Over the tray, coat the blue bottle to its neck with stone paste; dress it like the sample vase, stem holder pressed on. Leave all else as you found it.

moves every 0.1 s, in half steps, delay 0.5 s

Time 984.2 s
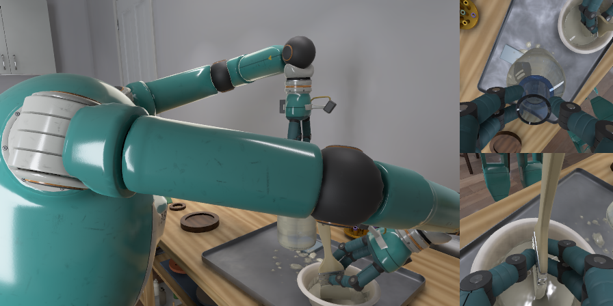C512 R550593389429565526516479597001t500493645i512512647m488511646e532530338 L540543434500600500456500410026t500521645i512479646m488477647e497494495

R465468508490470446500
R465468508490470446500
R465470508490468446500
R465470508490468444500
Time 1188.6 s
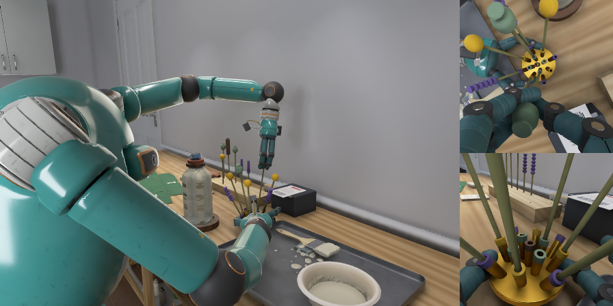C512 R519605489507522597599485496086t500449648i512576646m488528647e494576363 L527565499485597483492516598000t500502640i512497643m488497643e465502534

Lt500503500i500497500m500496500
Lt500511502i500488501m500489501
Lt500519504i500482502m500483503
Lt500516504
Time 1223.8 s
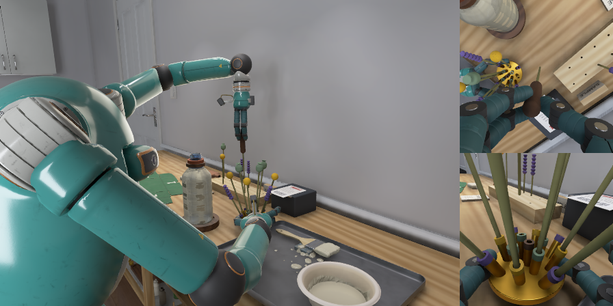C512 R519605489507521597599485496087t500447649i512576646m488527647e494576363 L512543517500600495520505598005t500510645i512488646m488489646e441492546

L503520488
hold
hold
hold
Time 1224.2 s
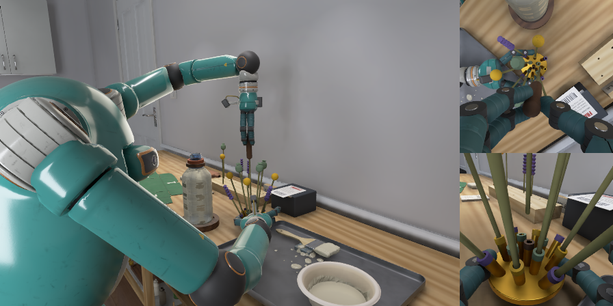C512 R519605489507521597599485496087t500447649i512576646m488527647e494576363 L516544495500600495520505598005t500510645i512488646m488489646e453492540

hold
hold
hold
hold
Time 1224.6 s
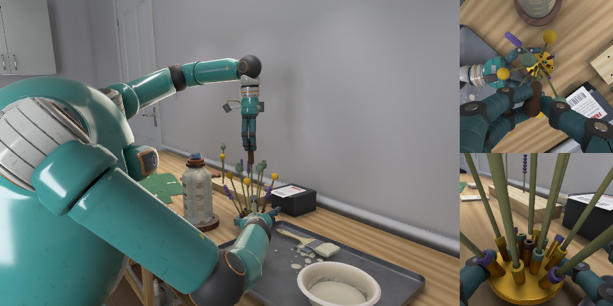C512 R519605489507521597599485496087t500447649i512576646m488527647e494576363 L517547493500600495520505598005t500510645i512488646m488489646e456493539

L500504508496500499500
L498506516492500500500
L497506520490500500500
L498506518490500498500
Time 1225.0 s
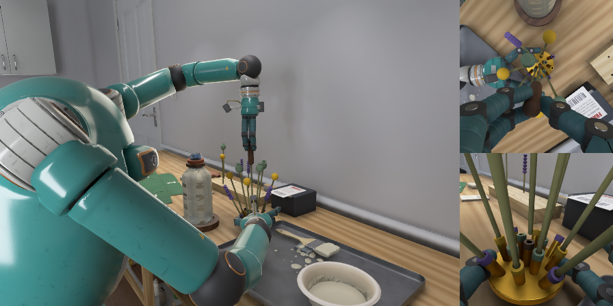C512 R519605489507521597599485496087t500447649i512576646m488527647e494576363 L517547493500600495520505598005t500510645i512488646m488489646e455493539

L499504512
Lt500476486i500521489
hold
hold
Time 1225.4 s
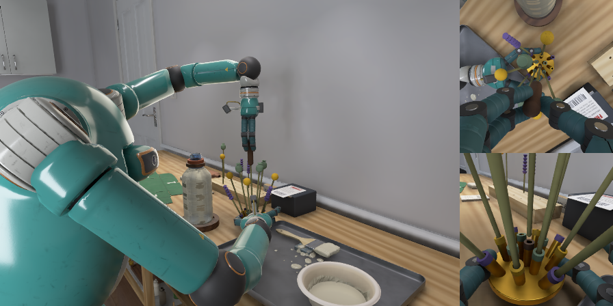C512 R519605489507521597599485496087t500447649i512576646m488527647e494576363 L517548495500600491520509598005t500510645i512488646m488489646e454494540

L500502500
L500506498
L502510499500500502500
L502514499
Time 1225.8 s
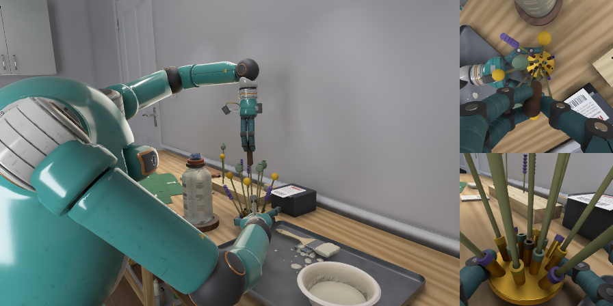C512 R519605489507521597599485496087t500447649i512576646m488527647e494576363 L516548497501599488520512597005t500510645i512488646m488489646e451495542

L500520500
L498528500
L498532500
L500534500
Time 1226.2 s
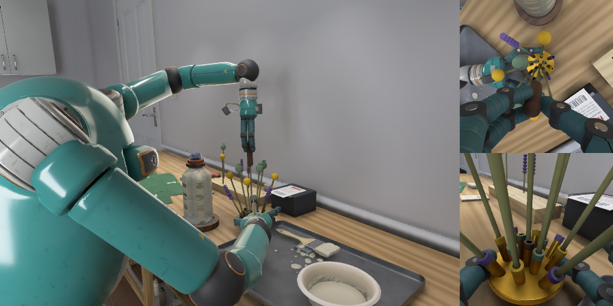C512 R519605489507521597599485496087t500447649i512576646m488527647e494576363 L516549496501599488520512597005t500510645i512488646m488489646e451495542

L500534500e502504500
L500530500
L498522500
hold
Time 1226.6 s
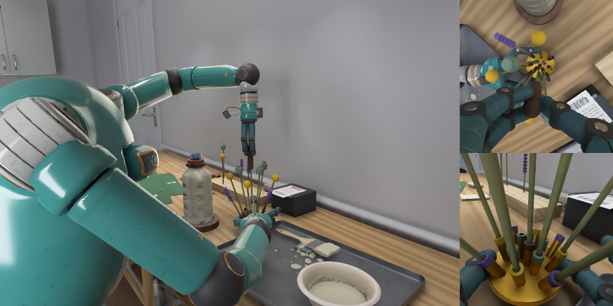C512 R519605489507522597599485496087t500447649i512576646m488527647e494576363 L517552496501599488520512597004t500510644i512488645m488489646e452496542

hold
hold
hold
hold
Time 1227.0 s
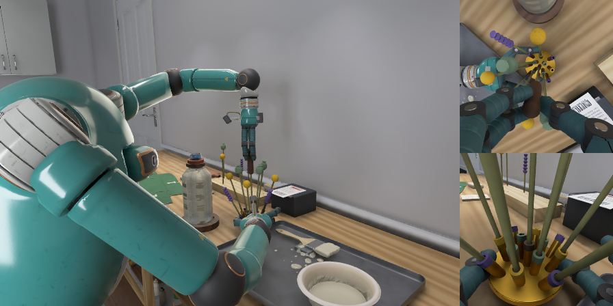C512 R519605489507521597599485496088t500447649i512576646m488527647e494576363 L517556496501599487520512597004t500510644i512488645m488489646e452496542

L502500500500500500500
hold
L500502500
hold
